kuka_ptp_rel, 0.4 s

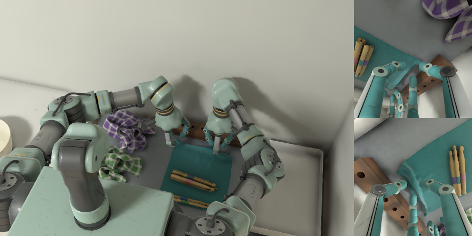R joints 62 20 -55 68 110 -134 -33, 569 -174 51, -13 0 -99, -50 86 6, 31, tips 0 -23 146, 20 12 146, -20 12 147. L joints 71 10 -80 72 -137 94 93, 570 -26 53, 7 -19 -98, 49 86 -13, 31, tips 0 24 147, 20 -12 147, -20 -12 147. Torso joints 387. Camera -302 -239 1205, 63 15 -76, 24 -97 0

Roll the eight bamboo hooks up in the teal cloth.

R: PTP_REL {A1 1.63, A2 2.61, A3 -2.28, A4 4.93, A5 5.36, A6 -1.74, A7 4.88}
R: GRIP(34.1)
R: SET_thumb({thumb_x 0.0, thumb_y -1.0, thumb_z 0.0})
L: PTP_REL {A1 1.39, A2 0.99, A3 0.01, A4 3.80, A5 0.06, A6 2.05, A7 1.89}
L: GRIP(34.4)
L: SET_thumb({thumb_x 0.0, thumb_y 1.5, thumb_z 0.0})
L: SET_index({index_x 1.0, index_y -0.6, index_z 0.0})
L: SET_middle({middle_x -1.0, middle_y -0.6, middle_z 0.0})
